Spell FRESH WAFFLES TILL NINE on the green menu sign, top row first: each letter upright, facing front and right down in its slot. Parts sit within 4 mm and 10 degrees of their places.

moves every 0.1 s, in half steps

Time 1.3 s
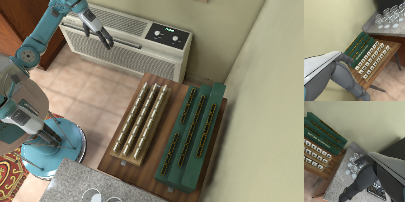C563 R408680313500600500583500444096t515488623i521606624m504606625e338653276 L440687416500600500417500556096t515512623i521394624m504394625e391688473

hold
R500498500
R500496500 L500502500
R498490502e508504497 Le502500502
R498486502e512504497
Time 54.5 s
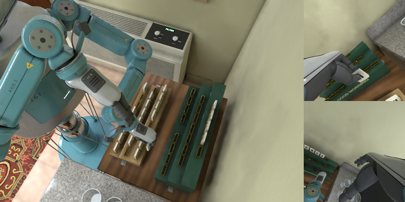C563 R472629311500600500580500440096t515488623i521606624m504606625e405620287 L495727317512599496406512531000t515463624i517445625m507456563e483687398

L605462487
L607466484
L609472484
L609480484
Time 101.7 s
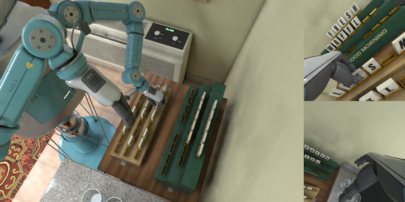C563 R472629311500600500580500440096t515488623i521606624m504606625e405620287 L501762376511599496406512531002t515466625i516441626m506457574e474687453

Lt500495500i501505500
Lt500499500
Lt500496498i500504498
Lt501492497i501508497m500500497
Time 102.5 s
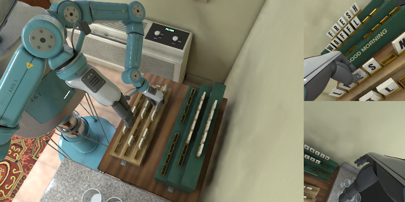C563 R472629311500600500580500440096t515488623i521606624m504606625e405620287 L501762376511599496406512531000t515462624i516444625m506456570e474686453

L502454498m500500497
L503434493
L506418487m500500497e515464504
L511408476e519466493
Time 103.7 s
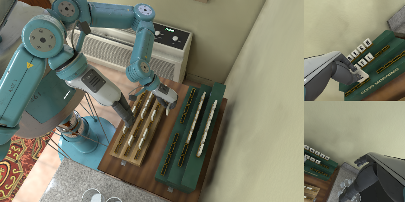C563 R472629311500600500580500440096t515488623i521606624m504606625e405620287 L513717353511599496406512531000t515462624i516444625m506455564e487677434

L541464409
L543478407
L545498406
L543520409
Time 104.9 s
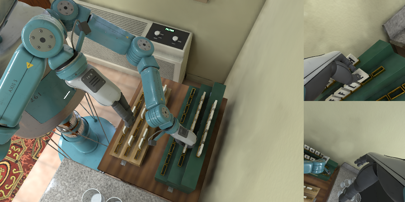C563 R472629311500600500580500440096t515488623i521606624m504606625e405620287 L530733316511599496406512531000t515462624i516444625m506455564e484684397

hold
hold
L500502502
L500506500
L500510500
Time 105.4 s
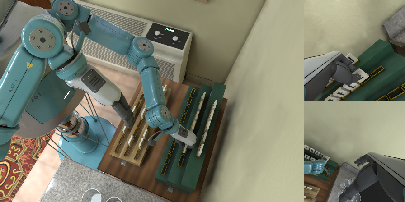C563 R472629311500600500580500440096t515488623i521606624m504606625e405620287 L530733316511599496406512531000t515462624i516444625m506455564e484684397

L500510500
L500510500
L500512500
L500512500
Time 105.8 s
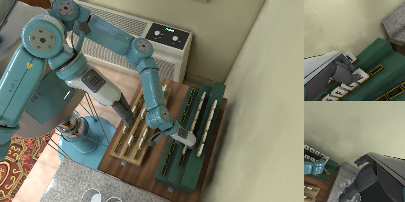C563 R472629311500600500580500440096t515488623i521606624m504606625e405620287 L530736316511599496406512531000t515462624i516444625m506455564e483685397

L500512500
L500510500
hold
hold
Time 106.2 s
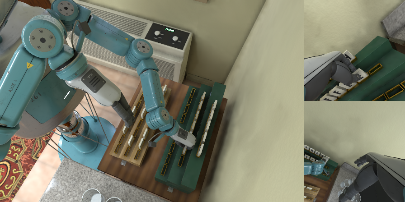C563 R472629311500600500580500440096t515488623i521606624m504606625e405620287 L530738316511599496406512531000t515462624i516444625m506455564e483686397

hold
L500502500t501493498i501507498
Lt500498500i500502500
Lt500501500i500499500
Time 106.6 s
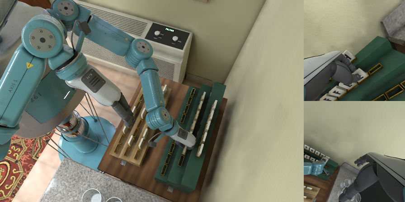C563 R472629311500600500580500440096t515488623i521606624m504606625e405620287 L530738316511599496406512531000t515463625i516444626m506455563e483686397

L500500500t500502500i500499500
L500498500i500498499
L500494500t500502500i499497500
L500486500t500506500i499494500m500500502
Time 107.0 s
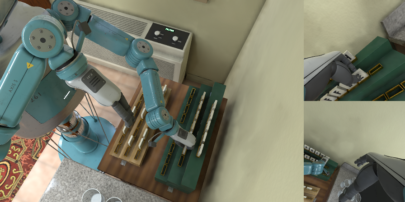C563 R472629311500600500580500440096t515488623i521606624m504606625e405620287 L530737316511599496406512531003t515466625i516441625m506455564e483686397

L500478500t500505500m500501505
L499462504m500500505
L494450511m500501506e515476518
L477448534m500499504
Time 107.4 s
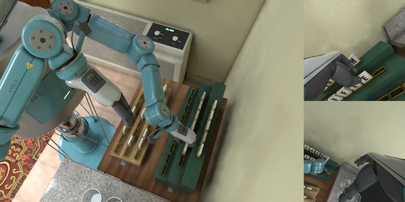C563 R472629311500600500580500440096t515488623i521606624m504606625e405620287 L529729317512599496406512531009t515470624i515436626m506456570e485683399

L460458558m500500502
L447476579m500500502
L442494587
L438512590m500500502e499504589
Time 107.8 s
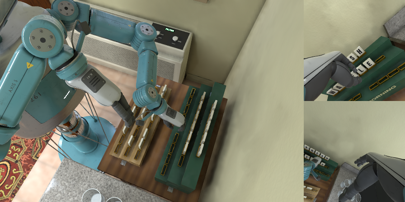C563 R472629311500600500580500440096t515488623i521606624m504606625e405620287 L519724331512599496406513531009t515470624i515436626m506456572e487683415

L440524588
L440538586m500500501
L444548583
L447558579
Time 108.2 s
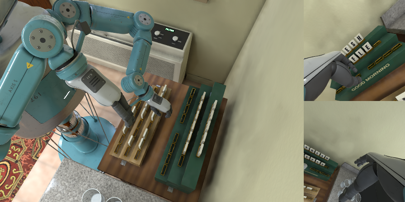C563 R472629311500600500580500440096t515488623i521606624m504606625e405620287 L507731349512599496406513531009t515470624i515436626m506456574e484684433

L452568570
L458580559e475512548
L467588547e477516534
L479588533e480522517
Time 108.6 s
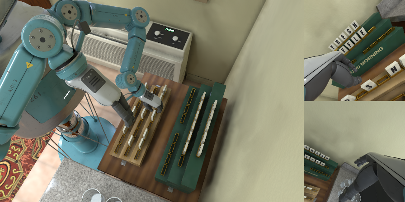C563 R472629311500600500580500440096t515488623i521606624m504606625e405620287 L498749363512599496406512531009t515470624i515436626m506456574e479687443

L487582520
L495564507
L498548502
L500526500
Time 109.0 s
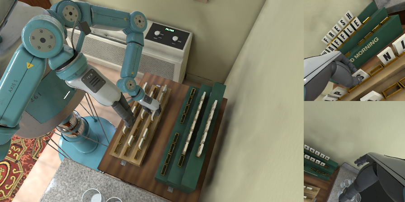C563 R472629311500600500580500440096t515488623i521606624m504606625e405620287 L497762365511599496406512531009t515470624i515436626m506456574e476692443

hold
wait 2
Lt501495500i501506500
hold
Lt500495500i501506500
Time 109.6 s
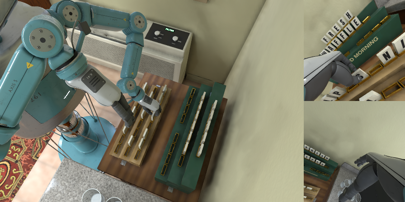C563 R472629311500600500580500440096t515488623i521606624m504606625e405620287 L497762364511599496406512531003t515467625i516441626m506456574e476693443

Lt500495500i501506500
Lt500495500i501506500
Lt500499499i500502499
Lt500496498i500506497
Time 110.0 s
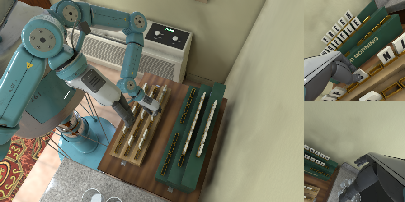C563 R472629311500600500580500440096t515488623i521606624m504606625e405620287 L497762364511599496406512531000t515464625i516444627m506456574e476693443

Lt501491497i501509496m500500497
Lt501488496i502510496
Lm500500497
L500492500m500500497
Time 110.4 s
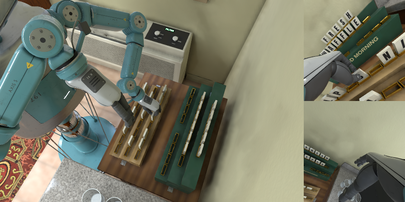C563 R472629311500600500580500440096t515488623i521606624m504606625e405620287 L497762364511599496406512531000t515463624i516445625m506456571e476693443

L500476500t501490497m500500497
L501452496m500500497
L504430489
L511416478m500500497e521470491
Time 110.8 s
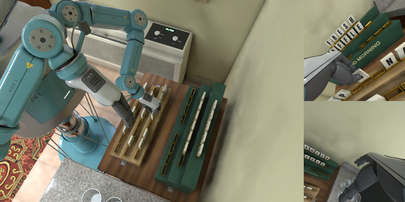C563 R472629311500600500580500440096t515488623i521606624m504606625e405620287 L497753363511599496406512531000t515463624i517445625m507456567e477690444

L519406465e527470476
L525404450e529476461
L527410439m500500497e529482447
L532416431
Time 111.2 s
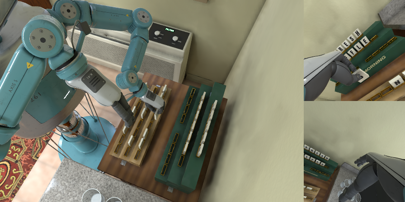C563 R472629311500600500580500440096t515488623i521606624m504606625e405620287 L502734354511599496406512531000t515463624i517445625m507456565e483685437

L535422424
L539430420
L540438415
L543448409
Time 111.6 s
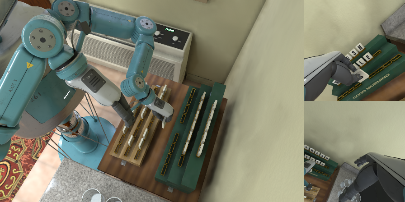C563 R472629311500600500580500440096t515488623i521606624m504606625e405620287 L508720340511599496406512531000t515463624i517445625m507456563e487682420

L545458404e506476406
L546476402e500474405
L546496400
L543526409
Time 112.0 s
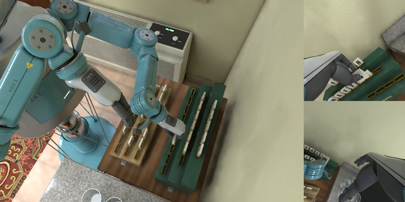C563 R472629311500600500580500440096t515488623i521606624m504606625e405620287 L519713317510599497406511531000t515463624i517445625m507456563e487677399

L537558422
L526576446
L516578469
L506566489
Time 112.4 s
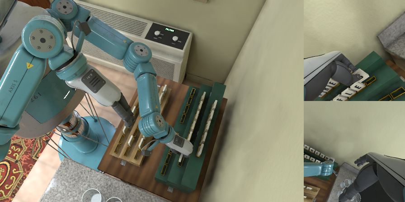C563 R472629311500600500580500440096t515488623i521606624m504606625e405620287 L525726304510599497406511531000t515463624i517445625m507456563e481680386

L504548497
L500528500
L500512500
hold
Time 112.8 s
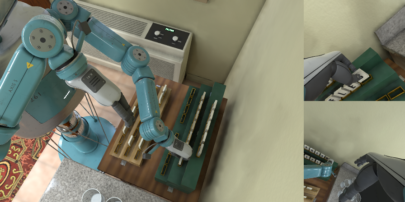C563 R472629311500600500580500440096t515488623i521606624m504606625e405620287 L525733304511599496406512531000t515463624i517445625m507456563e480683385

hold
hold
L502502502
L502506500503500504500
L502510500
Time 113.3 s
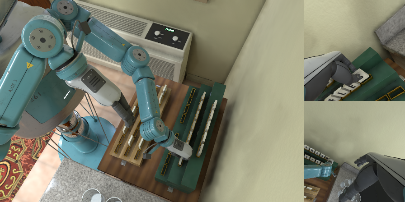C563 R472629311500600500580500440096t515488623i521606624m504606625e405620287 L525734304510599497406511531000t515463624i517445625m507456563e480683385

L502510498
L500512500
L500512500
L500512500
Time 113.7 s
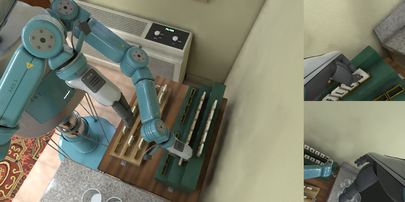C563 R472629311500600500580500440096t515488623i521606624m504606625e405620287 L525736304510599497406510531000t515463624i517445625m507456563e479684384

L500512500
L500508500
hold
hold
